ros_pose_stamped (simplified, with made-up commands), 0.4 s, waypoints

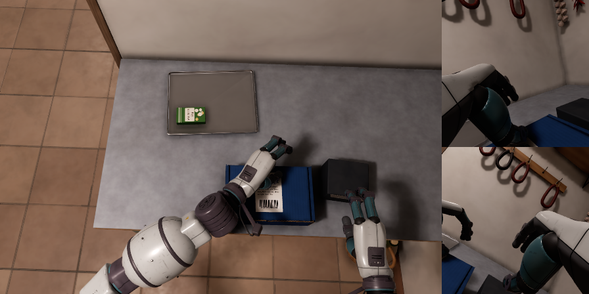R 799 -308 202, 74 0 -67, 67 1 74, 60, tips 21 18 153, 30 98 154, 6 98 154. L 938 -155 126, 39 -61 -69, -76 21 -61, 56, tips 22 -21 153, 30 -98 154, 6 -98 154. Base. Camera 633 12 1044, 35 0 -94, 3 -100 1
right_pose: {position: {x: 0.7986, y: -0.3077, z: 0.2023}, orientation: {x: 0.643, y: 0.650, z: 0.287, w: 0.286}}
right_gripper: {position: 0.0596}
right_thumb: {thumb_x: 0.0211, thumb_y: 0.0181, thumb_z: 0.1532}
right_index: {index_x: 0.0297, index_y: 0.0979, index_z: 0.1545}
right_middle: {middle_x: 0.0056, middle_y: 0.0984, middle_z: 0.1542}
left_pose: {position: {x: 0.9379, y: -0.1546, z: 0.1258}, orientation: {x: -0.493, y: 0.777, z: -0.392, w: 0.002}}
left_gripper: {position: 0.0564}
left_thumb: {thumb_x: 0.0224, thumb_y: -0.0214, thumb_z: 0.1528}
left_index: {index_x: 0.0299, index_y: -0.0981, index_z: 0.1545}
left_middle: {middle_x: 0.0057, middle_y: -0.0983, middle_z: 0.1543}
base: {forward: 0.0000, left: 0.0000, turn_left: 0.000}

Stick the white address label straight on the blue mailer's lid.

right_pose: {position: {x: 0.7997, y: -0.3086, z: 0.2006}, orientation: {x: 0.643, y: 0.650, z: 0.287, w: 0.286}}
right_gripper: {position: 0.0597}
right_thumb: {thumb_x: 0.0212, thumb_y: 0.0180, thumb_z: 0.1532}
right_index: {index_x: 0.0297, index_y: 0.0974, index_z: 0.1544}
right_middle: {middle_x: 0.0057, middle_y: 0.0979, middle_z: 0.1543}
left_pose: {position: {x: 0.9396, y: -0.1561, z: 0.1180}, orientation: {x: -0.494, y: 0.777, z: -0.391, w: 0.002}}
left_gripper: {position: 0.0626}
left_thumb: {thumb_x: 0.0206, thumb_y: -0.0160, thumb_z: 0.1533}
left_index: {index_x: 0.0299, index_y: -0.0980, index_z: 0.1545}
left_middle: {middle_x: 0.0058, middle_y: -0.0977, middle_z: 0.1542}
